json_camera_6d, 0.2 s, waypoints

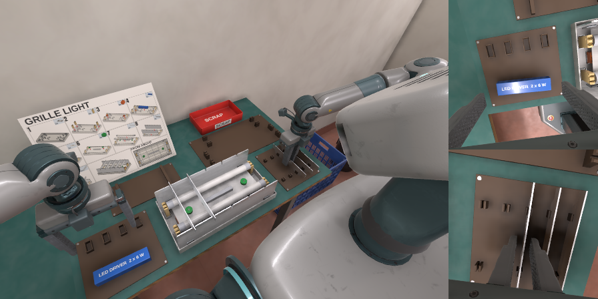R 259 44 938, -3 68 73, 85 -37 38, 22. L -296 209 566, -3 68 73, 86 -35 36, 128. Base. Camera 734, 3 -68 -73
{"right": {"position": [0.259, 0.044, 0.938], "rotation": [-0.534, -0.634, 0.560, 0.845, -0.373, 0.383], "gripper": 0.022}, "left": {"position": [-0.296, 0.209, 0.566], "rotation": [-0.506, -0.644, 0.574, 0.862, -0.352, 0.364], "gripper": 0.128}, "base": [0.000, 0.000, 0.000]}

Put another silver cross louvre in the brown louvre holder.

{"right": {"position": [0.260, 0.033, 0.925], "rotation": [-0.534, -0.635, 0.558, 0.845, -0.373, 0.384], "gripper": 0.022}, "left": {"position": [-0.296, 0.209, 0.566], "rotation": [-0.506, -0.644, 0.574, 0.862, -0.352, 0.364], "gripper": 0.128}, "base": [0.000, 0.000, 0.000]}
